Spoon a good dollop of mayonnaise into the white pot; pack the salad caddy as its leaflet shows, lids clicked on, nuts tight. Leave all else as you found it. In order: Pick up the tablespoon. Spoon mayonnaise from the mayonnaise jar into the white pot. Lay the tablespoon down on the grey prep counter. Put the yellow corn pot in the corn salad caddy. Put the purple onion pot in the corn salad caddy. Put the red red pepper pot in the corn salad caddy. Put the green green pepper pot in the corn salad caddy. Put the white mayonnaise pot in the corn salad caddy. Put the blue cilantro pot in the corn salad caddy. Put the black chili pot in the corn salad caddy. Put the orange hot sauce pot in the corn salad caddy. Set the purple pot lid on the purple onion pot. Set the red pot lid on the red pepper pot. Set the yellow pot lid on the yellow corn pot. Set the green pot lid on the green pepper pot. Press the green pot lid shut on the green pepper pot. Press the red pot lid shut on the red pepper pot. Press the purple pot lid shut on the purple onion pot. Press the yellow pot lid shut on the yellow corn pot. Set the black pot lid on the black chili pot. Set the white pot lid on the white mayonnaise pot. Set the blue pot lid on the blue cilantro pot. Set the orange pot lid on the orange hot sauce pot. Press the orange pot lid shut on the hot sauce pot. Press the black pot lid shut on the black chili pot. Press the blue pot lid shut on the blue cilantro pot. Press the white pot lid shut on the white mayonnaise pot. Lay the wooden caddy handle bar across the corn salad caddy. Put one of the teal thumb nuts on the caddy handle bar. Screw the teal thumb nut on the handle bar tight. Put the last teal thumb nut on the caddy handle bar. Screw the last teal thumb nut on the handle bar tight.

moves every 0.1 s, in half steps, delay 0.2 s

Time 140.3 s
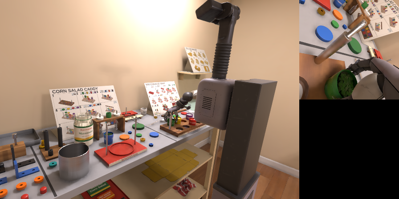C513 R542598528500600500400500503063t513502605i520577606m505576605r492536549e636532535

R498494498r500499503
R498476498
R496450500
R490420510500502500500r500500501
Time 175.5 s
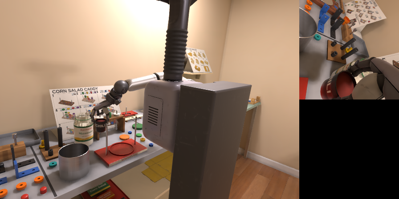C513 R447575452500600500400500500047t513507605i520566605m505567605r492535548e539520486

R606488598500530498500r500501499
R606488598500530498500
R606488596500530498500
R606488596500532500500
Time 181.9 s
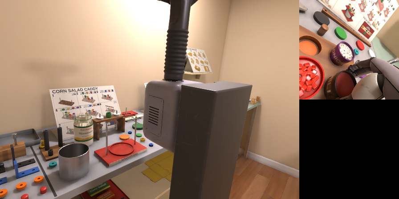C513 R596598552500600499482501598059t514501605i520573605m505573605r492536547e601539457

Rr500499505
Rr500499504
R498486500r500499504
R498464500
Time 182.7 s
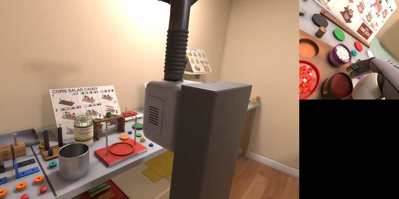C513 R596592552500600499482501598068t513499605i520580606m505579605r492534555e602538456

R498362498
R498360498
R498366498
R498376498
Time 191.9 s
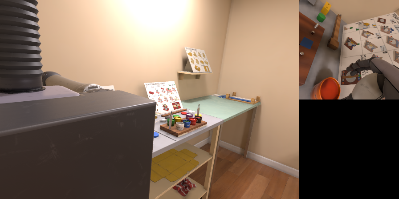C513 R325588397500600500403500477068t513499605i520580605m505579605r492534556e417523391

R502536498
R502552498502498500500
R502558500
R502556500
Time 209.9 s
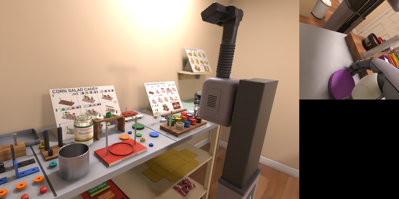C513 R606611589500600500472500404065t513500605i520577605m506577605r492534555e629534550

Rt500503500i500495500m500495500
Rt500503500i500495500m500495500
Rt500498500i500495500m500495500
Rt500504500i500498500m500498500
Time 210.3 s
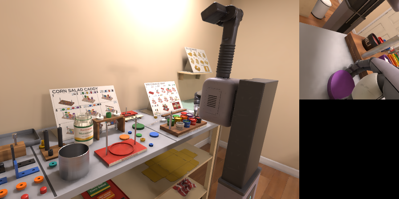C513 R606611589500600500472500404056t513503605i520571605m506572605r492534555e629534550

Rt500516500i499495500m500495499r500500498
Rt501527498i499491499m500491498
R500494498t501528497i499489499m499489498r500500497
R500472496500502500500i499486498m499487497
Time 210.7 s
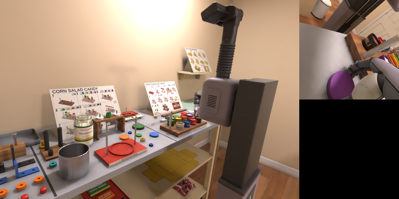C513 R606611589500600500472500404054t513504605i520570605m506570605r492534554e629534550

R498444496500504500500r500500498
R492416488500516500500r500500498
R484402482500528500500r500500498
R478402474500540500500
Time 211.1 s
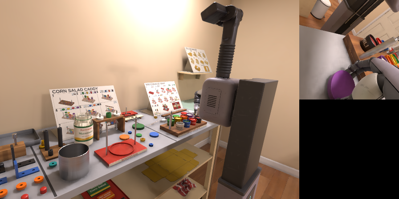C513 R606606589500600500471500404052t513505605i520569605m505570605r492534552e633531549

R474410470500546500500r500500498
R472416470500550500500
R472420470500552500500
R472420470500552500500r500501498
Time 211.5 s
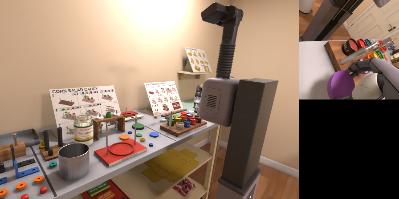C513 R603591586500600501451501413052t513505605i520569605m504570605r492534550e644526544

R472420468498552500500
R472422468498552500500
R472422470498552500500
R472422470500552502500t502527496m501487497r500501499
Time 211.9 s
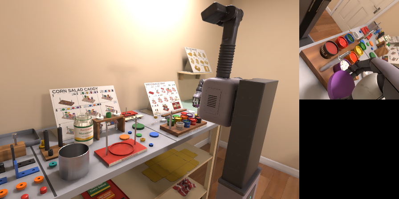C513 R598576581501600500426501433052t512505605i520569605m504570605r492535547e654528538

R472420470500552502500
R472420470500550502500
R472420470500550500500
R470422470500552500500
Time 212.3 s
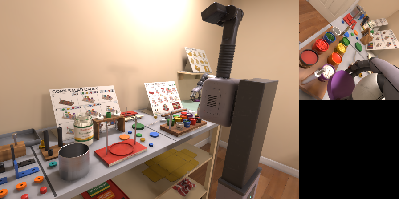C513 R593564576500600501410500457052t513505605i520569605m506570605r492536547e659532533

R470422470498552500500
R470422470498552500500
R472422470500552500500
R472426470500552500500
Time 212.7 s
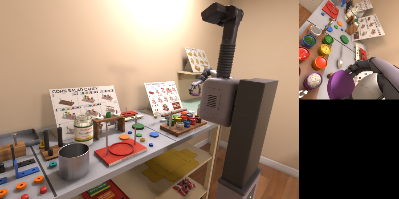C513 R589553572501600501402501480052t513505605i521569605m506570605r492536546e661534531

R472440470500550502500
R474484472500546502500e510500490
R476534476500540502500
R484588484498528500500
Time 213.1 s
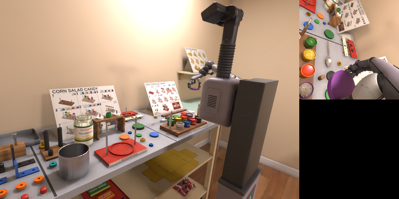C513 R585542567500600501401500512052t513505605i521569605m506570605r492536546e662533531

R492622490
R496640496500506500500
R498646498
R498648498
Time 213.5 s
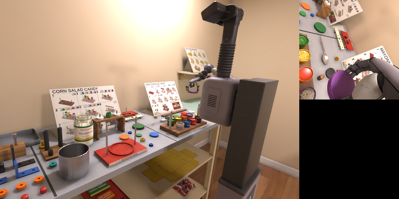C513 R583559566500600500403500524052t513505605i521569605m506570605r492536546e665538526

R500642496
R500622496
R500594498
R500558498
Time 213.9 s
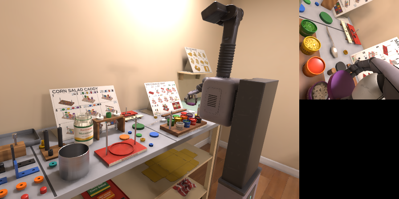C513 R583579565500600500403500524052t513505605i521569605m506570605r492536546e668541522

hold
hold
hold
Rt503527496i498487498
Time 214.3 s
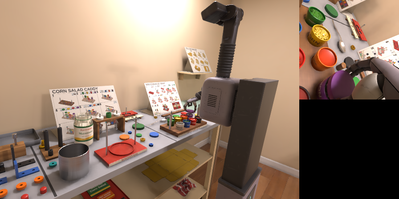C513 R583589565500600500403500524052t513505605i521569605m506570605r492536546e668541522

hold
hold
hold
R496498500
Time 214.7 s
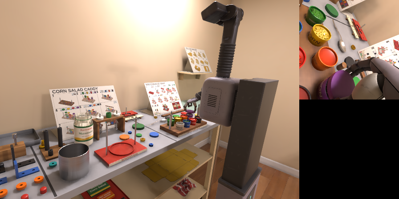C513 R583589565500600500403500524052t514505605i520569605m506570605r492536546e668541522

hold
Rt500526497
hold
hold
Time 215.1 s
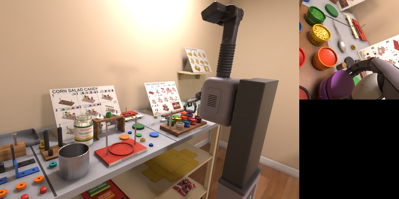C513 R583589565500600500403500524052t514505605i520570605m506570605r492536546e668541522

R498508500
R498518502498500500500
R498526502
R498526500
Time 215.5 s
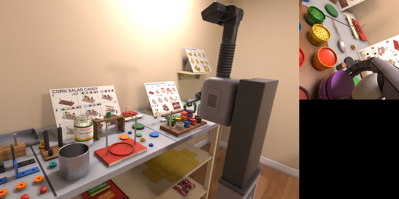C513 R583590566500600500403500524052t514504605i520569605m506570605r492536546e668540522

R498524498
R498520498
R498514500
hold
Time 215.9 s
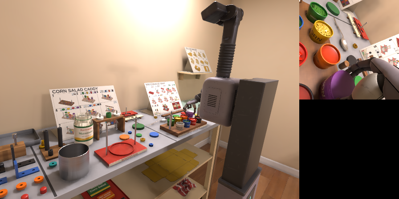C513 R582594566500600500403500524052t513504605i520569605m506569605r492536546e667540523

hold
R498500498
hold
hold
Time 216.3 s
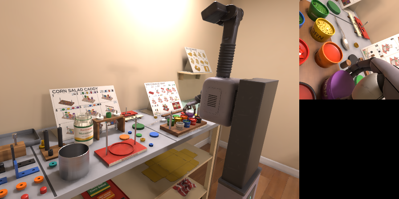C513 R582595566500600499403500524052t513504605i520569605m506569605r492536546e667540523

Rt500514499i499494499m500494499
Rt501500500i500500501m500499500
Rt500498500i500501500m500501500
Rt500498500i500503500m500503500
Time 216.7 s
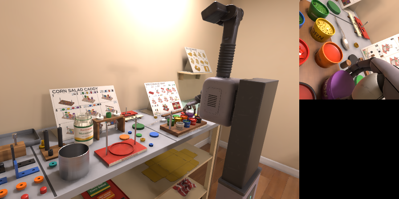C513 R582595566500600499403500524053t513504604i520569605m506570605r492536546e667540523

Rt500497500i500504500m500504500
Rt500493500i500510500m500509500r500499502
Ri500510500m500510500r500498505
Rt499497500r500498507
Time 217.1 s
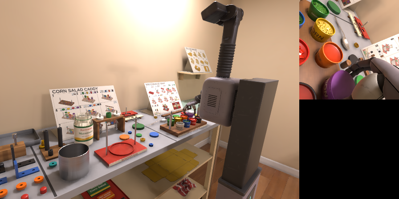C513 R582595566500600499403500524061t513500604i520574605m506573605r492536546e667540523

hold
Rr500500504
R498486500
R498462500
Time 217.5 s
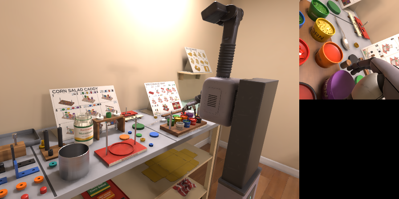C513 R582595566500600499403500524074t513495604i520582605m506582605r492534553e667540523

R498430500r500500501
R498398498
R498378504500504500500
R500370514500512498500
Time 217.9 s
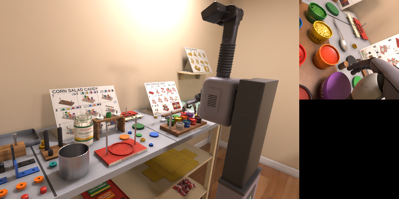C513 R582586566500600499403500524074t513496604i520582605m506582605r492534555e667540523

R500392530500524498500
R500434546500534500500
R500478558500542500500
R502512564500546500500
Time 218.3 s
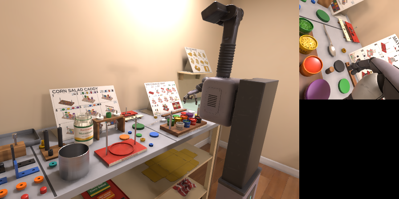C513 R582570569500600500405501532074t513496604i520582605m506582605r492534555e666538525

R502532566500548500500
R500540566502548500500
R500542566502548500500
R500542566502548498500
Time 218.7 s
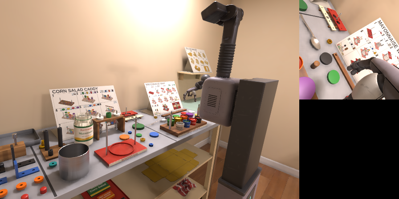C513 R583572581500600499418501557074t513496604i520582605m506582605r492534555e664536528

R502542566500550500500
R502542566502550500500
R502542566502548500500
R502540566502548500500
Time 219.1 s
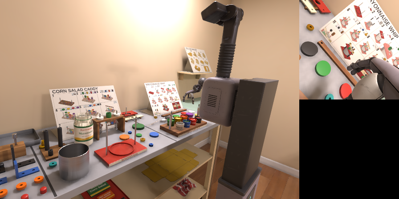C513 R583578590500600499434501575074t513496604i520582605m506582605r492534555e660533532

R502540566500548500500
R502540566500548500500
R500542566502548500500
R500542566502550500500
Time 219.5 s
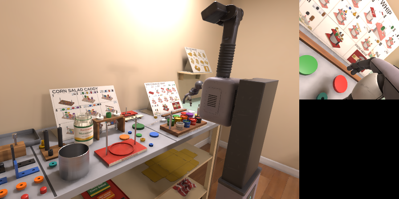C513 R584585601500600499456501590074t513496604i520582605m506582605r492534555e654529538

R500540564502548500500
R500538564502548500500
R502536556502542498500
R502528546502536498500
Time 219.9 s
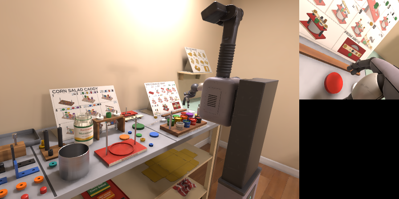C513 R584592612500600499482501598074t513496604i520582605m506582605r492534555e644526544

R502520532500524500500
R500508516500514500500
hold
hold
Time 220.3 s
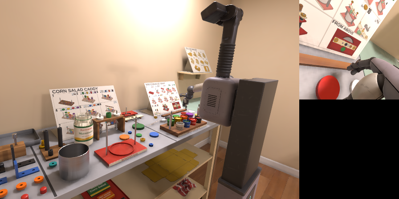C513 R585597620500600499501501600074t513496604i520582605m506582605r492534555e636525548

R500498498
hold
hold
hold
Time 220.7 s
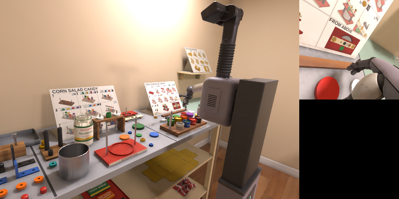C513 R585597620500600499503501600074t513496604i520582605m506582605r492534555e635525548

hold
R500498496
hold
hold
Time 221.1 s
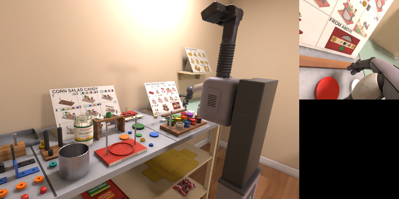C513 R585597620500600499503501600074t513496604i520582605m506582605r492534555e635525548

R500498498
hold
hold
R500516498
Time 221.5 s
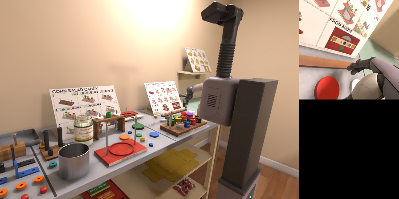C513 R585597620500600499503501600074t513496604i520582605m506582605r492534555e636525548

R500534498
R500552498502498500500
R498560498
R498558498
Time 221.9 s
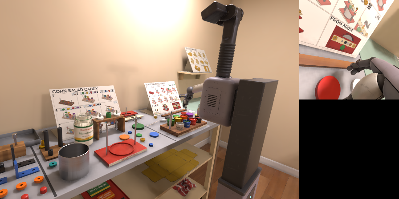C513 R585601620500600500502500600074t513496604i520582605m506582605r492534555e634526548

R500548498
R500530498
R500516498
hold
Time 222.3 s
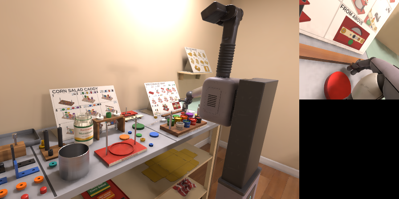C513 R585609620500600500502500600074t513496604i520582605m506582605r492534555e631529550

hold
hold
hold
Rt500505500i500495500m500494500
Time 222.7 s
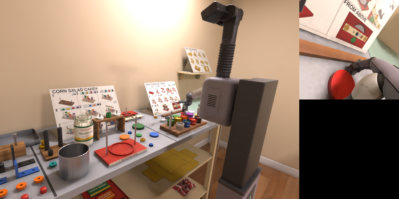C513 R585611620500600500502500600074t513496604i520582605m506582605r492534555e631529550

hold
Rt500505500i500495500m500494500
Rt500504500i500495500m500495500
Rt500505500i500495500m500495500
